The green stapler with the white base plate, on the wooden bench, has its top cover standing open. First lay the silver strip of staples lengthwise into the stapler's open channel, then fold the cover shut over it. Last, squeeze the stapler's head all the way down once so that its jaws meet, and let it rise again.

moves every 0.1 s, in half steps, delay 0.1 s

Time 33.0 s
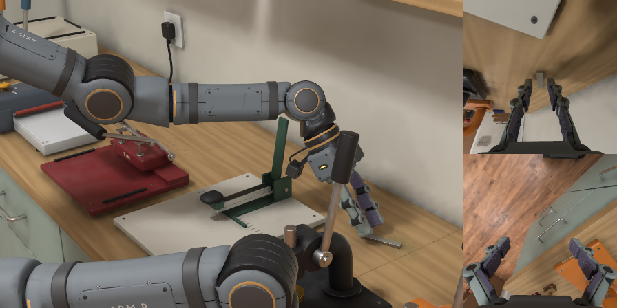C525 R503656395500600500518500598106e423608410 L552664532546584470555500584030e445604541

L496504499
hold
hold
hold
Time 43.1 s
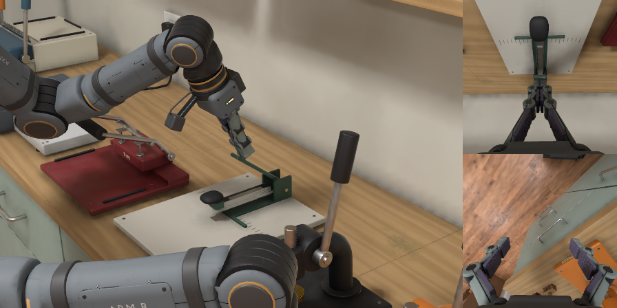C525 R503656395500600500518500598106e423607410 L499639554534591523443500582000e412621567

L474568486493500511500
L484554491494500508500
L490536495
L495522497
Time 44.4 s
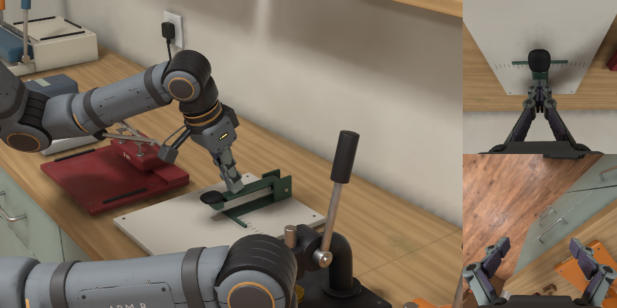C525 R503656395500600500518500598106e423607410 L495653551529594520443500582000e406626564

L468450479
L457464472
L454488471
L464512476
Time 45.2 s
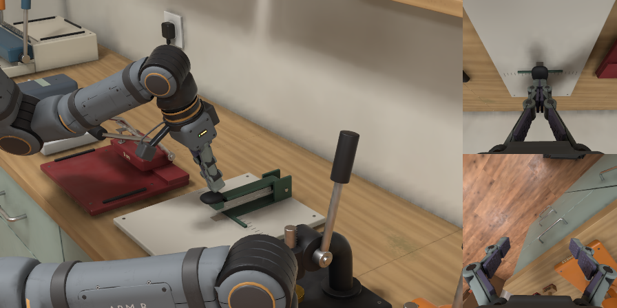C525 R503656395500600500518500598106e423607410 L487650546529594519443500582000e401628564

L496528499
L496532499499500503500
L498534501
L498536501
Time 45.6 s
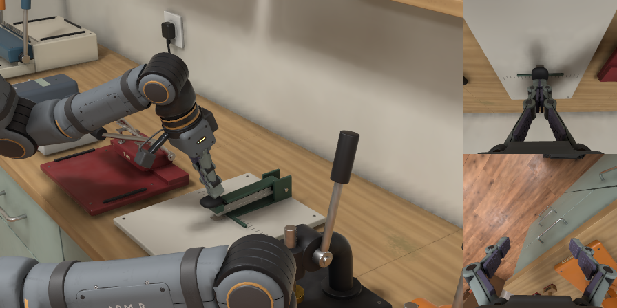C525 R502656395500600500518500598106e423607410 L487652545530593520443500582000e400629563

L498536501
L499532503
hold
hold
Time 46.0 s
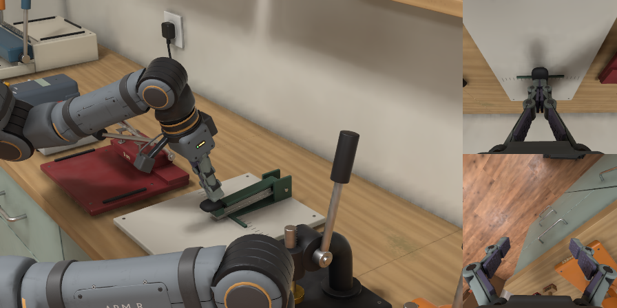C525 R502656395500600500518500598106e423607410 L487653545530593520443500582000e399629562

hold
L499522503
L499512503
L501498502
L501486502
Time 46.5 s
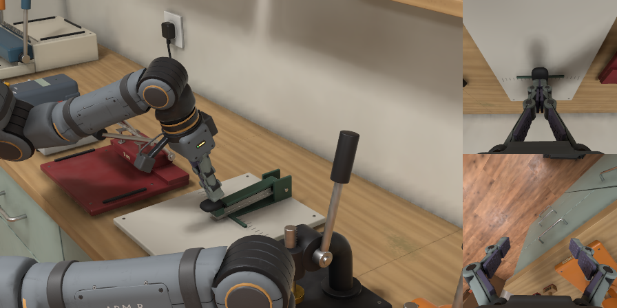C525 R502656395500600500518500598106e423607410 L487653545529593520443500582000e400629562

L499476503498500501500
L499472503497500499525
L499462504492500494500
L503448509486500490540
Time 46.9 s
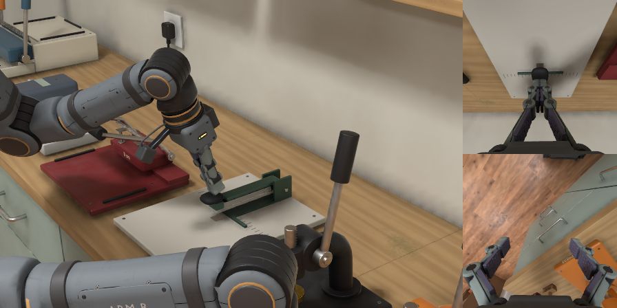C525 R503656395500600500518500598106e423607410 L487650546528594519443501582000e402628564

L506432513480500486540
L508424516475500483540
L507428515475500483540
L504438511476500485540
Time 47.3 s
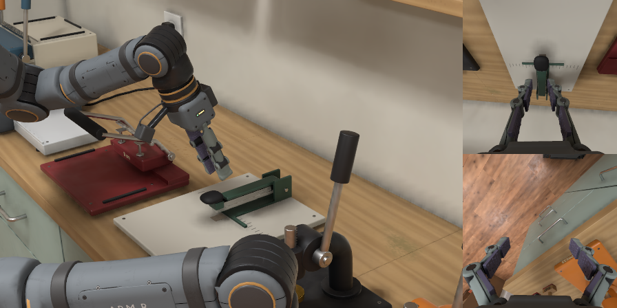C525 R503656395500600500518500598106e423607410 L488641547535593511444512582036e402615580

L501456504482500491540
L497474499490502495540
L497486497495502497527
L497494499
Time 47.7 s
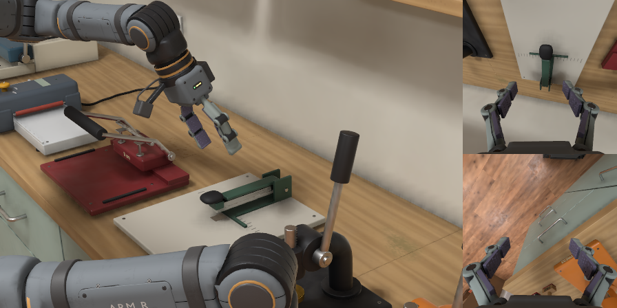C525 R503656396500600500518500598106e423607410 L489633549541591501445524580092e401586597

hold
hold
hold
hold
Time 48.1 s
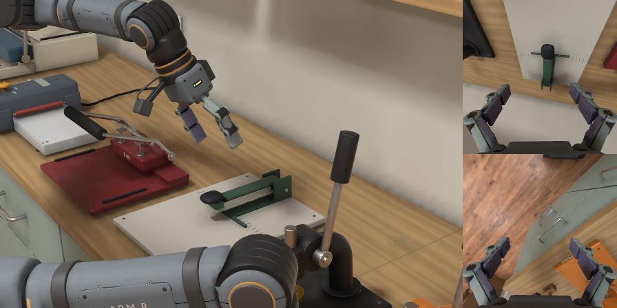C525 R503656395500600500518500598106e423607410 L490633549541591500446525580105e401582598

hold
hold
hold
hold
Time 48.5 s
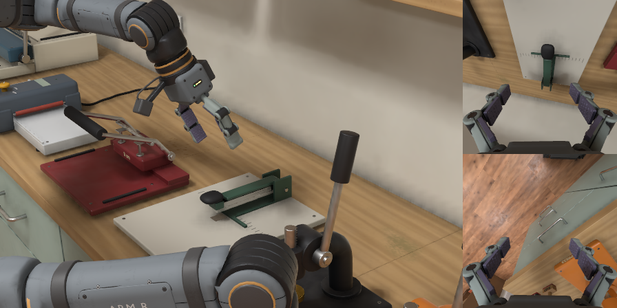C525 R503656395500600500518500598106e423607410 L490633549541591500446525580105e401582598

hold
hold
hold
hold
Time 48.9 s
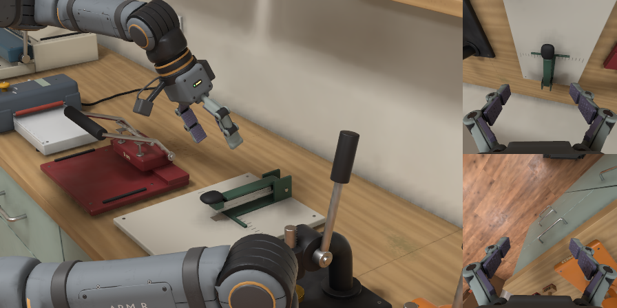C525 R503656396500600500518500598106e423607410 L490633549541591500446525580105e401582598

done
